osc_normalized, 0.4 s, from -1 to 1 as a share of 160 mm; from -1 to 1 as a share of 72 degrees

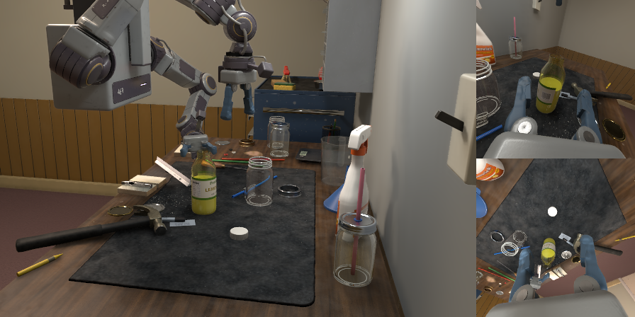R 413 -227 311, -1 0 -100, -44 -90 0, 72. L 260 11 150, 36 -93 -3, -93 -35 -4, 72. Base. Camera 570 -1164 483, -16 95 -28, 99 17 1

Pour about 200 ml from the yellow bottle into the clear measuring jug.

[0.033, 0.036, -0.015, -0.003, -0.004, 0.093, -1.00, 0.043, -0.115, -0.160, -0.017, 0.009, 0.019, -1.00, 0.000, 0.000, 0.000]
